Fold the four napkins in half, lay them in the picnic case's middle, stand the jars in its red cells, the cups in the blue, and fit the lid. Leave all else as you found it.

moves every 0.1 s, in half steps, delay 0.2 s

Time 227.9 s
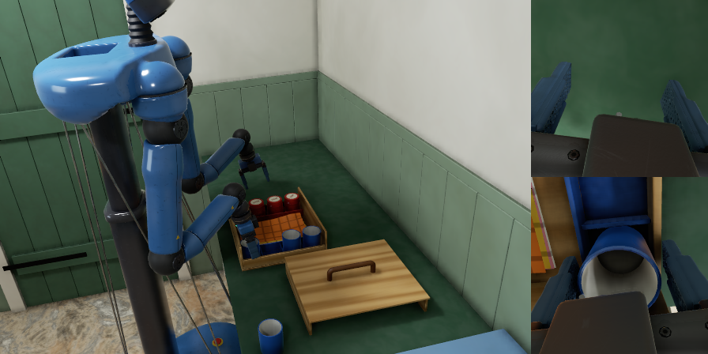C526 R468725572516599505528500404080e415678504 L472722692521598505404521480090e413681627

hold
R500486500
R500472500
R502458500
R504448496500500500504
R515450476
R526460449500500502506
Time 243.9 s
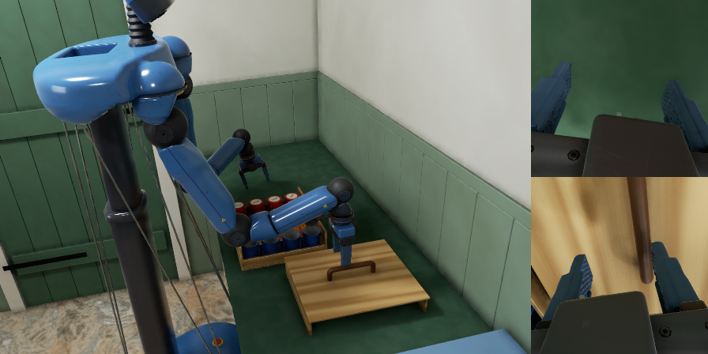C526 R542710530500600501519501402055e466672524 L472722692521598505404521480090e413681627

R515516490
R504512496
hold
R500500500
hold
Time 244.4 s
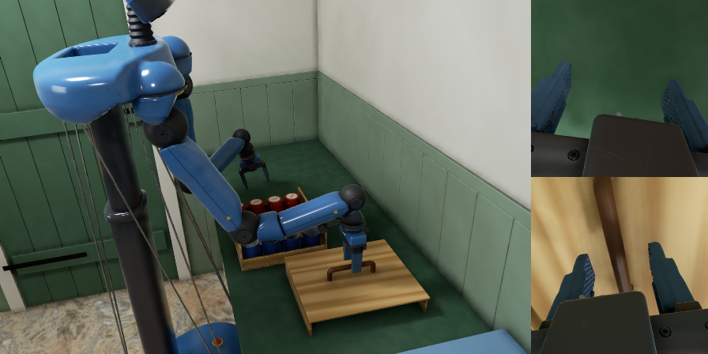C526 R547713526500600501519500402055e469670523 L472722692521598505404521480090e413681627

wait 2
R500516500
R500532500498500500500
R498540500
R498536500
R500522500
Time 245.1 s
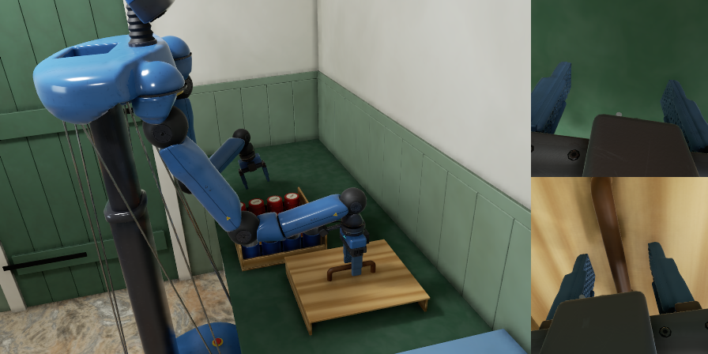C526 R547717526500600500519500402055e468671523 L472722692521598505404521480090e413681627

R500506500
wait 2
R500500500500500500460
R500500500500500500460
R500498500500500500460
hold
